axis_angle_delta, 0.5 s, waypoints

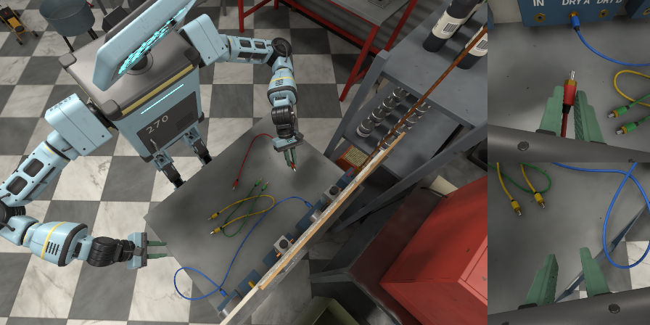R 404 -330 124, 37 54 -75, 82 -57 -1, 29. L 500 270 125, 60 -26 -75, -39 -92 1, 15. Base. Camera 717 -178 1096, -33 28 -90, 69 72 -3

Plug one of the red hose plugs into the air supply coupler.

right position: 0.0 0.0 0.0
left position: 6.3 9.8 -2.3; rotation: 0.08 0.16 0.98 15.3; gripper: 0.0
base: 0.0 0.0 0.0
